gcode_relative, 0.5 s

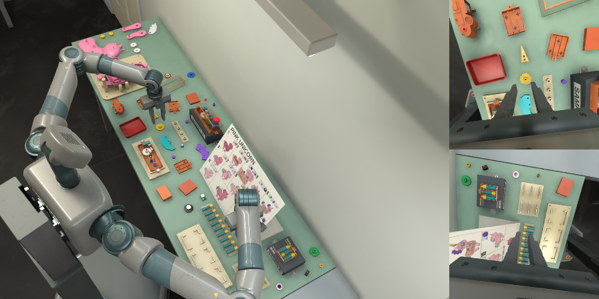R 436 -427 968, 0 0 -100, -97 26 0, 21. L 592 275 874, -1 0 -100, 97 -26 -1, 39. Base. Camera -102 -816 2421, 42 40 -81, 72 -69 4

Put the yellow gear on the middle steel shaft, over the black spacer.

T1 G91 G1 X-0.3 Y-0.4 Z0.0
T2 G91 G1 X0.5 Y1.1 Z-15.1
